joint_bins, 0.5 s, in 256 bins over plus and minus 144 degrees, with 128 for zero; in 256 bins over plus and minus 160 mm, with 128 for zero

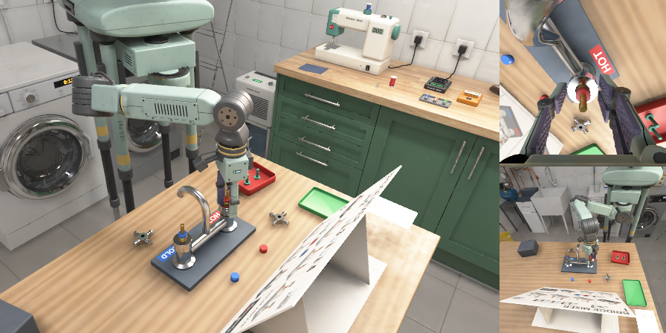R joints 63 113 -81 98 -67 95 144, 711 -89 87, 1 -1 -100, -96 29 -1, 47. Torso joints 602. Base. Camera 1291 -498 681, -65 52 -56, 59 80 6

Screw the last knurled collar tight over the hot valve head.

127 122 133 129 123 134 76 100 128 128 128 128
